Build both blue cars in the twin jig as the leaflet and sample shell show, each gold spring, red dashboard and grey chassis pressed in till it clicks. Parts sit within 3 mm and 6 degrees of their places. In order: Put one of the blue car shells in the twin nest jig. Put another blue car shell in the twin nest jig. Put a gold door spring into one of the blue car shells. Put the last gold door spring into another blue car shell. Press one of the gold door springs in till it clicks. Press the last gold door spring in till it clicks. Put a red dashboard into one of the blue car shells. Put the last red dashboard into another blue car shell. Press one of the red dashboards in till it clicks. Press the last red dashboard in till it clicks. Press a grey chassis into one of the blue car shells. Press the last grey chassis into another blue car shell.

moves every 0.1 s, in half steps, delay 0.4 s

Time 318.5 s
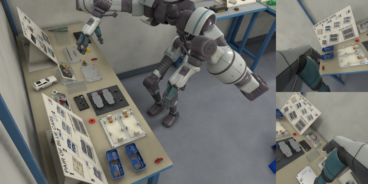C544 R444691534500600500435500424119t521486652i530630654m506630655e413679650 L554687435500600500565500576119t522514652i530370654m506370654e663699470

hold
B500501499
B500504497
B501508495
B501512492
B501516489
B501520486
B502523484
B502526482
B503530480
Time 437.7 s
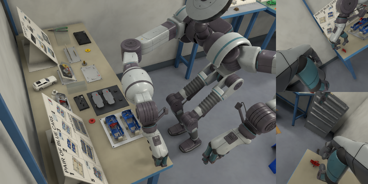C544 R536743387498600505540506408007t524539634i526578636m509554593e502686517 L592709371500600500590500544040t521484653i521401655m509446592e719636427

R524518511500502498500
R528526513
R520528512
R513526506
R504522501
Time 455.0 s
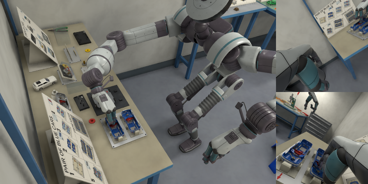C544 R481739435519595474542468415000t530554600i526560654m508555593e476709578 L593708372500600500590500544040t521484653i521401655m509446592e719636427

Ri499500500
Ri500502501
R500524498
R500520498i500500499
R500514498e498490498
R502506498e498490498
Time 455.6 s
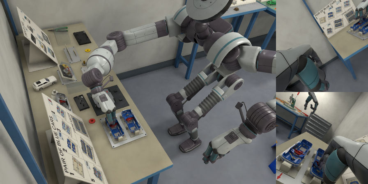C544 R481739435519594473542468415000t530554600i526560654m508555593e476710578 L593708372500600500590500544040t521484653i521401655m509446592e719636427

R500500498i500501500
R500494498i499502501
R500488500
R500482500i500501500
R500482500
R500488500i500499500
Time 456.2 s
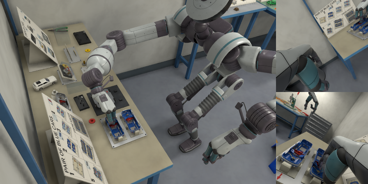C544 R481739435519595474543468415000t530554600i526559653m508555593e476708578 L593709371500600500590500544040t521484653i521401655m509446592e719636427

Ri500501500
Ri500501500
Ri500499500
hold
Lt500503501i501495501m499500506
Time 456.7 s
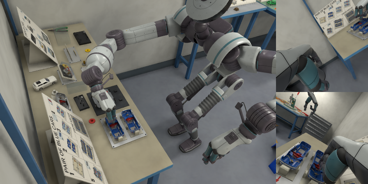C544 R481735434519595474543469415000t530554600i526559654m508555593e475707578 L593709371500600500590500544040t521484653i521401655m509446592e719636427

Ri500498500 Lt500512502i503486502m498496525
Ri500499500 Lt500522501i506476500m497471551
Ri500501500 Lt500525498i507476498m498433554
Lt500518497i505487498m499436536
Ri500499500 Li503492498m499456511
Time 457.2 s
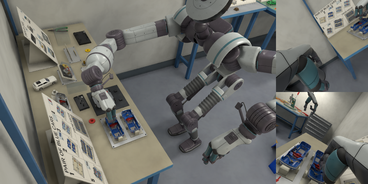C544 R481735435519595474543469415000t530555600i526559653m508555593e475707578 L593709371500600500590500544041t521484653i522400655m509446593e719636427

Lm500479500
Lm500489500
hold
hold
R500498500 L498500502t500497501i500503501
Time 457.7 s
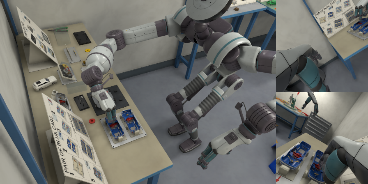C544 R481735435519595474543469415000t530555600i526560653m508555593e475707578 L593709371500600500590500544115t521512652i529373654m506381655e719636427

R500482500i500500501 L485502512t500492501i500506501m500504500
R498462502 L469504524t500489501i500509501m500507500
R492442517502504502500e490464515 L447506541t500488500i500510500m500510499
R484436536504508501500e485450538 L428508555t500489500i500510500m500511500
R470448568504516503500e481452573 L415508567t500489500i500510500m500511500
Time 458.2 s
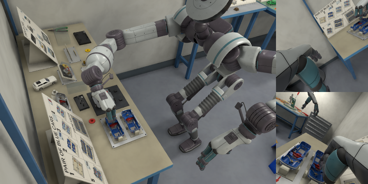C544 R481735435519595475543469415000t530555600i526559653m508555593e475707578 L592709372500600500590500544119t521512652i530372654m506370655e719636427

R459474594506522503500e484464601 L412508571t500489500i500511500m500511500
R453488607509526505500e490472614 L410510571t500488500i500511500m500511500
R455490606509526505500e495470609 L412510569t500488500i500511500m500511500
R458492598508524503500e500474599 L417512565t500489500i500511500m500511500
R460492587508520501500e504474586 L425510560t500491500i500511500m500512500
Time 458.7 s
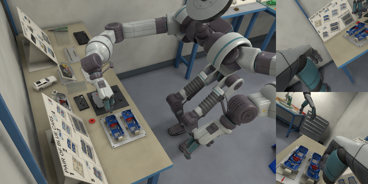C544 R476722444515596476536472411000t530555600i526560654m508555593e472698585 L576711384501600500590499545087t521494653i530388655m506385654e712637419

R465492577508518501500 L434508552500500500500t500492500i500511500m500512500
R472496564508516501500 L445506543t500492500i500505500m500512500
R477498555506514501500 L454506536t500499500i500505500m500505500
R476496551506512501500 L458506533500500500500t500498500i500503500m500504500
R475494556506512501500e508482547 L454508536t500501500i500502500m500501500e406634473
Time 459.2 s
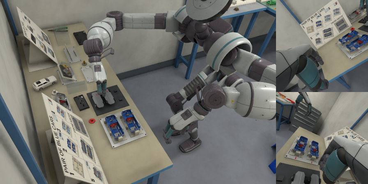C544 R465720470507598480517479404000t530555600i526560654m508555593e471691613 L555713401500600500590500545054t521478653i530405655m506403654e695654401

R470494564506514501500e511478555 L445508545500500498500t501495499i500504499m500502499e390620477
R467494575508518501500 L438506550t500498500i500501500m500501500e375606483
R462492585508520501500 L427508559t500498500i500502500e362598489
R457492596510522501500 L417510567t500495499i500504499m500502500
R452492603510524501500 L412510571t500499500i500501500m500501500
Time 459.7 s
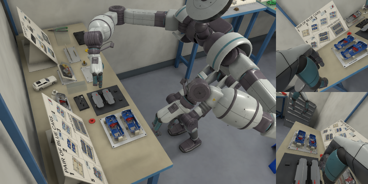C544 R459719485504599485505485401000t530555600i526560654m508555593e474687626 L543714410500600501589500545042t521474653i529412655m506412654e676689390

R450490605510526501500e529480571 L410508571t500501500i500498500m500499500
R454492602510524501500e530478567 L410510571m500499501
R457492596512524501500e530482561 L410510571m500499500
R463492579510520499500e524488545 L410510571
R473496556506514499500e516492528 L410512571
